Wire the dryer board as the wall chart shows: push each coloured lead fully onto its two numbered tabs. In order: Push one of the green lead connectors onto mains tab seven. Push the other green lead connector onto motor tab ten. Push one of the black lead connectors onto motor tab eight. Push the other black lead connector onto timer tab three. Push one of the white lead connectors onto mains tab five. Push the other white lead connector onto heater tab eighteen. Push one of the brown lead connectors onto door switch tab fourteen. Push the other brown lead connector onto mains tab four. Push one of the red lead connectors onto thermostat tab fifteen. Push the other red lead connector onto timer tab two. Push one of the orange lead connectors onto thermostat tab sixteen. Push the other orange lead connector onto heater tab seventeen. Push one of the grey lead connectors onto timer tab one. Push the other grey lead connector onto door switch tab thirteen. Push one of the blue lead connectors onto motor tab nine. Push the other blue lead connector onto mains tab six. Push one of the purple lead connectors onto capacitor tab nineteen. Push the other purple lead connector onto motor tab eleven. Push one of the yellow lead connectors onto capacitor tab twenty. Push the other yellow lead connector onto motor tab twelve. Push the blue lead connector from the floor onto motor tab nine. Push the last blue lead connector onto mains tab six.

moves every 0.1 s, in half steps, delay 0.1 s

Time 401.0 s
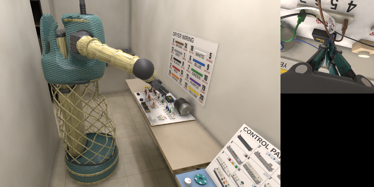C526 R566663591575565508489500599004e513575476

R523472543501518509500e543464562
R520468550500518511500e543460568
R516464555499518513500e543456577
R514462554499520513500e541452581
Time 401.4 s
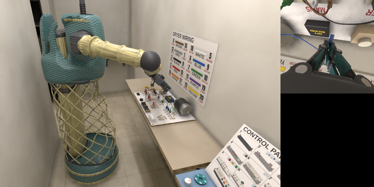C526 R571657600571571499502500600004e522567489

R513462556501522513500e540448585
R511458561503524514500
R507452566503524514500e529444589
R499456567502526516500e526438592
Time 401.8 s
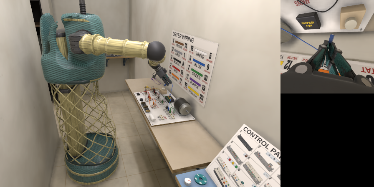C526 R574649612562578488519500598004e530557506

R497446573504528515500e521436594
R491444577506530516500e515440596
R484440582506530516500e511444596
R476436592508532517500e507446596
